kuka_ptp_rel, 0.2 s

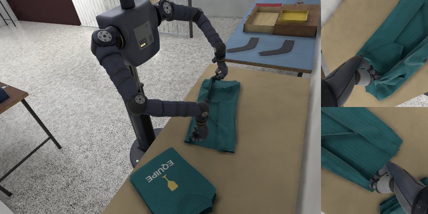R joints 54 22 -88 69 65 -71 36, 464 -115 60, -64 -16 -75, 73 19 -66, 0, tips 16 38 126, 21 52 126, 8 51 126, -12 47 122, -28 49 109. L joints 23 69 -56 104 57 -62 42, 363 367 107, -52 -5 -85, -85 -8 52, 0, tips 6 -53 119, 20 -37 120, 4 -60 131, -11 -42 119, -28 -49 109. Torso joints 882. Base. Camera 859 -744 942, -53 54 -66, 79 59 -15

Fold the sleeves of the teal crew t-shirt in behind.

R: PTP_REL {A1 0.00, A2 -1.20, A3 0.06, A4 -2.46, A5 0.83, A6 -0.12, A7 -1.74}
L: PTP_REL {A1 1.57, A2 -1.75, A3 -1.14, A4 -3.18, A5 1.17, A6 -0.33, A7 -1.55}
L: GRIP(0.3)
SET_torso({t1 0.9})
